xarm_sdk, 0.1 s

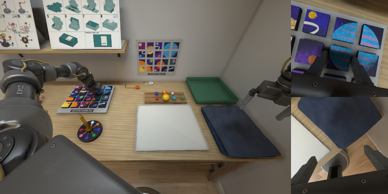R 589 -232 271, 0 0 -100, 0 -100 0, 110. L 531 699 34, 36 20 -91, 48 -87 0, 56. Base. Head 29 43. Camera 123 40 609, 64 35 -68, 48 -88 0
right.set_servo_cartesian([588.7, -232.4, 270.7, 180.0, 0.1, 0.0])
right.set_gripper_position(850)
left.set_servo_cartesian([531.5, 698.5, 34.3, 179.9, -24.1, 29.0])
left.set_gripper_position(436)
base.move(0.0, 0.0, 0.0)
head.move(28.6, 43.0)

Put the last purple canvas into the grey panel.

right.set_servo_cartesian([588.9, -232.2, 270.6, 180.0, 0.0, 0.0])
left.set_servo_cartesian([531.5, 698.7, 40.8, 179.9, -24.1, 29.0])
